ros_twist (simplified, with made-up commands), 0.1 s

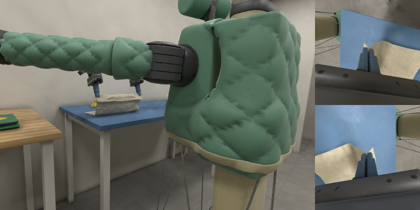R 660 -117 932, -36 0 -93, -93 0 36, 2. L 651 201 933, -36 0 -93, 93 0 -36, 2. Base. Camera -346 670 1040, 71 -69 -14, -69 -72 4

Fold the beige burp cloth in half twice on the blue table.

right_twist: {linear: {x: 0.015, y: -0.001, z: 0.011}, angular: {x: 0.01, y: 0.07, z: -0.01}}
right_gripper: {position: 0.005}
left_twist: {linear: {x: 0.015, y: -0.002, z: 0.011}, angular: {x: -0.04, y: 0.04, z: 0.00}}
left_gripper: {position: 0.004}
cmd_vel: {linear: {x: 0.000, y: 0.000}, angular: {z: 0.00}}
